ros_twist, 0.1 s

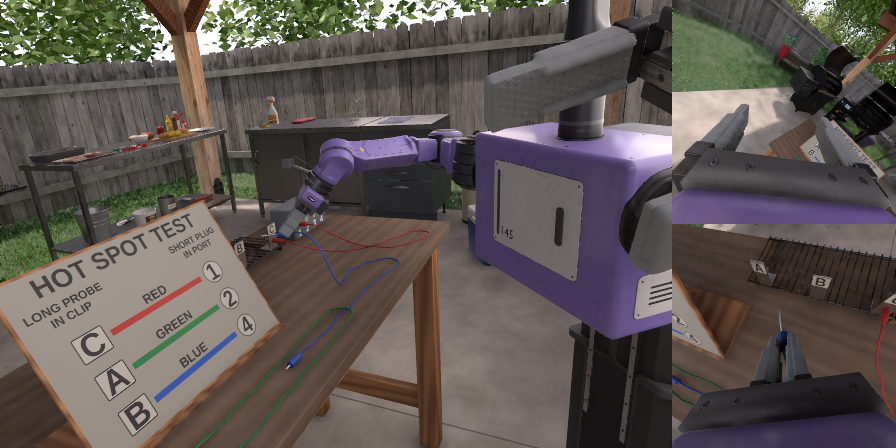R 447 -475 155, 64 -16 -76, -24 -97 0, 13. L 449 428 472, 97 -12 -21, -3 -93 37, 94. Base. Camera 596 587 515, -24 -92 -32, -96 28 -9

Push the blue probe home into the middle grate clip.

right_twist: {linear: {x: 0.041, y: -0.096, z: -0.104}, angular: {x: 0.06, y: 0.00, z: -0.73}}
right_gripper: {position: 0.000}
left_twist: {linear: {x: 0.000, y: 0.000, z: 0.000}, angular: {x: 0.00, y: 0.00, z: 0.00}}
left_gripper: {position: 0.094}
cmd_vel: {linear: {x: 0.000, y: 0.000}, angular: {z: 0.00}}
